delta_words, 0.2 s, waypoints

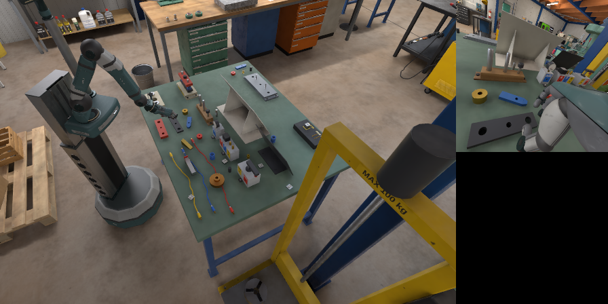R -385 1128 1223, 10 94 32, 97 -3 -23, 25, tips 16 19 107, 16 75 107, 6 44 74. Base. Camera 1226, 0 77 63, 100 0 0

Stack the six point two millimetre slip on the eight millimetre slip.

R right 31 up 17 near 48 cw 6 open 1t500500500i500500500m500500500 B500500500
